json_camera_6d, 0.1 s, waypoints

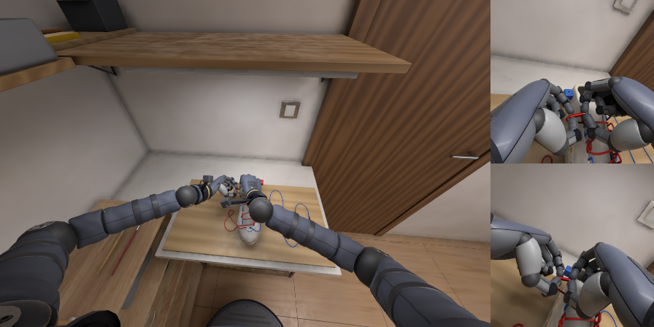R -17 105 688, -26 35 90, 2 -93 37, 0, tips 17 37 107, 20 52 108, 7 44 67, -10 42 59, -21 40 54. L -32 114 693, 81 43 40, 1 67 -74, 0, tips 18 -35 106, 18 -58 108, 7 -44 75, -10 -40 66, -22 -39 59. Base. Camera 1559, 0 -71 -70
{"right": {"position": [-0.017, 0.105, 0.688], "rotation": [-0.966, -0.111, -0.233, 0.019, -0.930, 0.367], "gripper": 0.000, "thumb": [0.017, 0.037, 0.107], "index": [0.020, 0.052, 0.108], "middle": [0.007, 0.044, 0.067], "ring": [-0.010, 0.042, 0.059], "little": [-0.021, 0.040, 0.054]}, "left": {"position": [-0.032, 0.114, 0.693], "rotation": [0.586, -0.604, -0.540, 0.013, 0.673, -0.739], "gripper": 0.000, "thumb": [0.018, -0.035, 0.106], "index": [0.018, -0.058, 0.108], "middle": [0.007, -0.044, 0.075], "ring": [-0.010, -0.040, 0.066], "little": [-0.022, -0.039, 0.059]}, "base": [0.000, 0.000, 0.000]}

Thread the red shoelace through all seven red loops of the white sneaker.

{"right": {"position": [-0.016, 0.105, 0.688], "rotation": [-0.966, -0.111, -0.233, 0.019, -0.930, 0.367], "gripper": 0.000, "thumb": [0.018, 0.039, 0.105], "index": [0.019, 0.050, 0.106], "middle": [0.007, 0.044, 0.065], "ring": [-0.010, 0.042, 0.059], "little": [-0.021, 0.040, 0.054]}, "left": {"position": [-0.032, 0.114, 0.693], "rotation": [0.587, -0.602, -0.541, 0.011, 0.675, -0.738], "gripper": 0.000, "thumb": [0.018, -0.037, 0.106], "index": [0.019, -0.053, 0.108], "middle": [0.007, -0.043, 0.074], "ring": [-0.010, -0.040, 0.066], "little": [-0.021, -0.039, 0.059]}, "base": [0.000, 0.000, -0.001]}
